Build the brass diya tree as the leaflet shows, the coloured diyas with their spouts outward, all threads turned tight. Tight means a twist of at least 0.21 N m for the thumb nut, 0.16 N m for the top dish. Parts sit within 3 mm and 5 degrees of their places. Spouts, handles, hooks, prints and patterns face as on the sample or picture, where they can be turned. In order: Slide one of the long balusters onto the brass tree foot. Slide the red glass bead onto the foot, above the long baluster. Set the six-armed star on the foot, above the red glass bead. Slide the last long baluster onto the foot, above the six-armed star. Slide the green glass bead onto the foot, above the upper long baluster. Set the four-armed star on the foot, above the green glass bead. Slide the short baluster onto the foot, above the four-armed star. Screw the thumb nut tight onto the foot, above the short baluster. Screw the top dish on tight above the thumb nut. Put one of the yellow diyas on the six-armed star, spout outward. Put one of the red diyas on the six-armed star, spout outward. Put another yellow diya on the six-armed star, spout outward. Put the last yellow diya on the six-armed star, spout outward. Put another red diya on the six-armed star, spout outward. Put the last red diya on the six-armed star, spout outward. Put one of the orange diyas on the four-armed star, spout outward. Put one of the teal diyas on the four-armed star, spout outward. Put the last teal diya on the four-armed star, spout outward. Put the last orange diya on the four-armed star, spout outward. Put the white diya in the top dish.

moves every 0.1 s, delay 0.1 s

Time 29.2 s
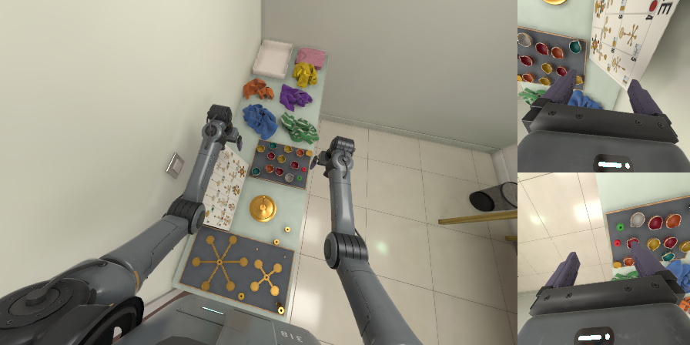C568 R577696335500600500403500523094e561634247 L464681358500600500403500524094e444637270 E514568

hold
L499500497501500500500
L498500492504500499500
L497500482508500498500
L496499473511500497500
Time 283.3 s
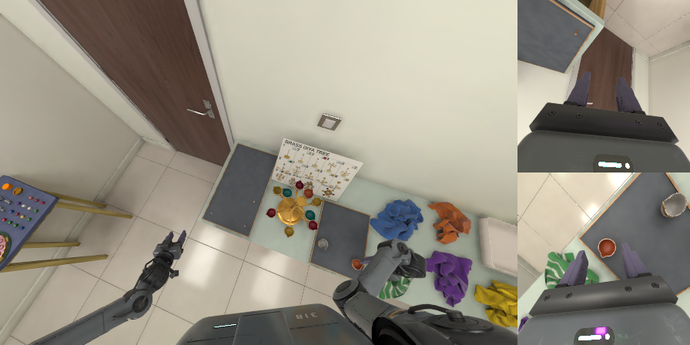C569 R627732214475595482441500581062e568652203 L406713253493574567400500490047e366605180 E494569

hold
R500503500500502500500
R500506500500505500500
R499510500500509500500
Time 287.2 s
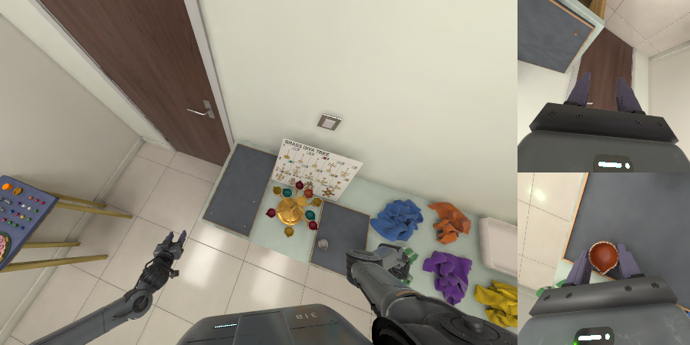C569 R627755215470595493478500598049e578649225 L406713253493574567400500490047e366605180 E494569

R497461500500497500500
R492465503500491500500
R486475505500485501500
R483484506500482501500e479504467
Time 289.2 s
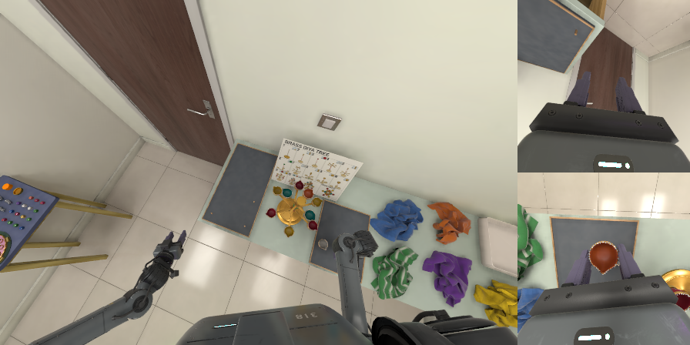C569 R595727227498595469400501509049e563646177 L406713253493574567400500490047e366605180 E494569

R484493507500482501500
R484493507500482500500
R484493508500482500500
R485493508500481500500
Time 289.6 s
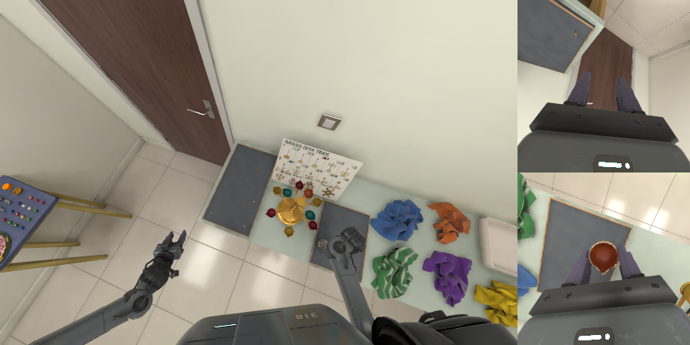C569 R587724230507595469402501481049e573643172 L406713253493574567400500490047e366605180 E494569

R485493508500481501500
R484493508500482501500
R483493508500482501500
R484493508500482500500
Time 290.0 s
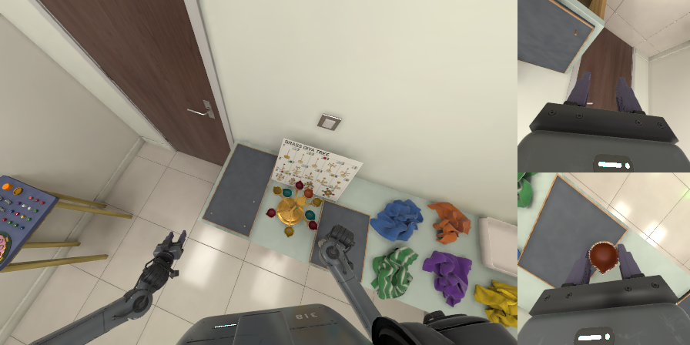C569 R580721234515595472412500453049e586641172 L406713253493574567400500490047e366605180 E494569

R484493508500482500500
R484492508500481501500
R483492509500481501500
R483493508500482500500
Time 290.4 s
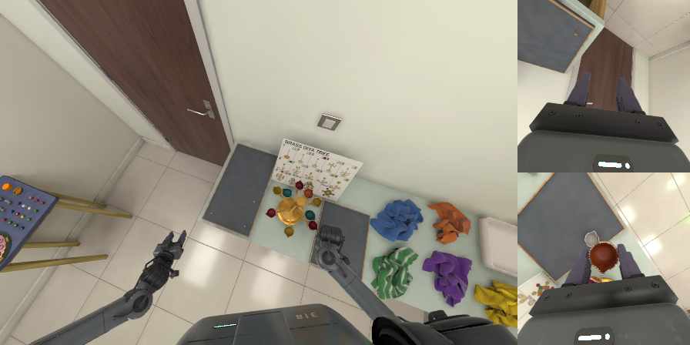C569 R573717237522595478429500430049e598639179 L406713253493574567400500490047e366605180 E494569

R484493508500482500500
R484493508500482501500
R483493509500482501500
R483493509500481500500
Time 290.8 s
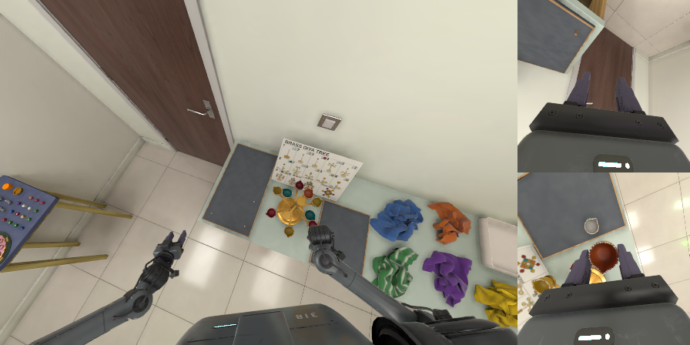C569 R565714241528595486455500411049e607637191 L406713253493574567400500490047e366605180 E494569

R483493509500481500500
R483493508500482501500
R482493508500482501500
R483493509500482500500
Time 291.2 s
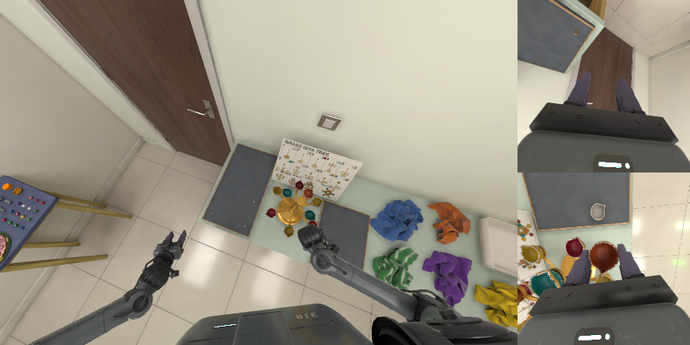C569 R557711245530595495482500402049e611637200 L406713253493574567400500490047e366605180 E494569

R483493509500482500500
R483493509500481500500
R483493509500481500500e499501520
R484493511499482500500e497502518
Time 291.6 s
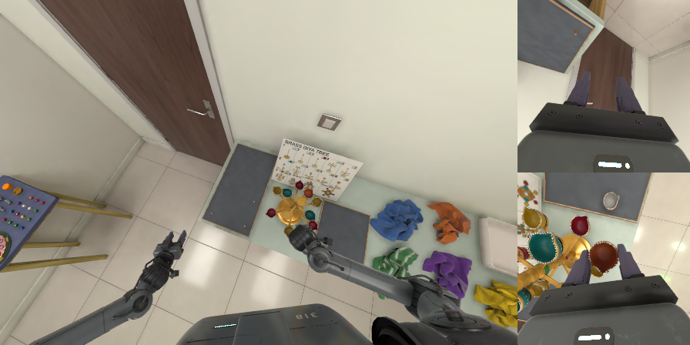C569 R550708249531595504511500401049e611637210 L406713253493574567400500490047e366605180 E494569

R484493512499482501500
R484493513500481501500
R485493514500481500500
R487493517500482500500
